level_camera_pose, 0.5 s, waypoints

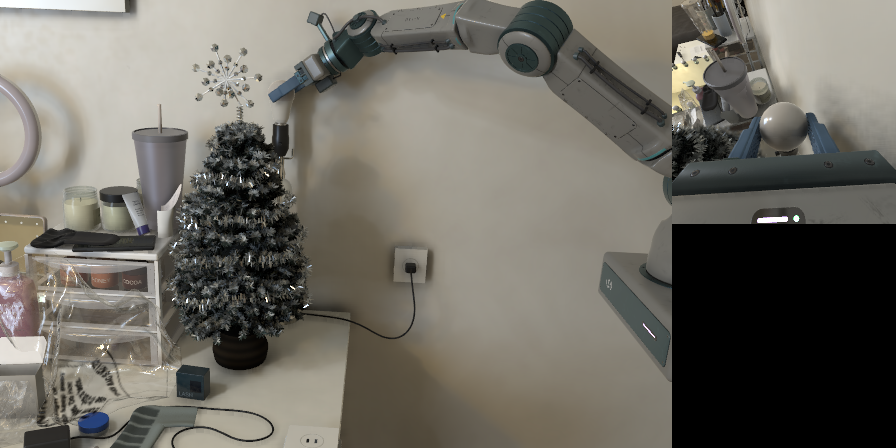R -107 167 1455, -78 58 24, 29 1 96, 53. Camera 668, 1 29 96, 100 -4 0
R473542614422558524529501596053

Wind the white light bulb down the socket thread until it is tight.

R473542614444558559573500568050
